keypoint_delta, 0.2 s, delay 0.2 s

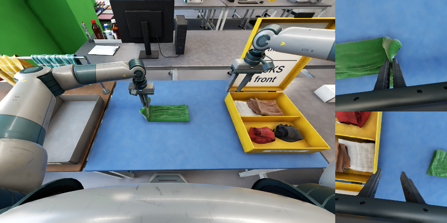R 366 437 463, 0 100 0, -100 0 1, 54. L -139 556 446, -1 100 0, -100 -1 0, 8. Base. Head 0 54. Camera 654, 0 82 58, 100 0 0

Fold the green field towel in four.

R500500500 L569474500484497500475501500 B500500500
